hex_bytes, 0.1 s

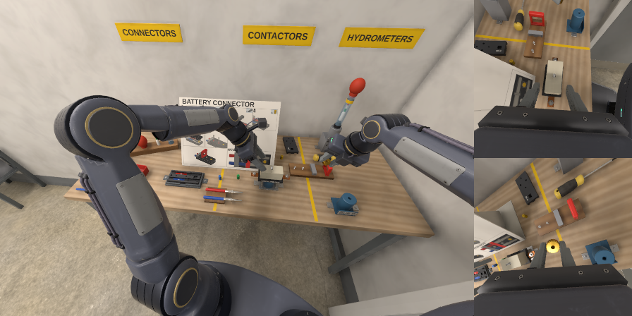R 320 450 418, -12 92 38, 88 28 -38, 26. L 93 472 437, 59 80 -5, -8 0 -100, 54. Base. Head 21 46. Camera 609, 0 72 69, 100 0 0

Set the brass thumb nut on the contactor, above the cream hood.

7996B381A7B6742726DBC7457EC73D82580F7D1830800800800800800
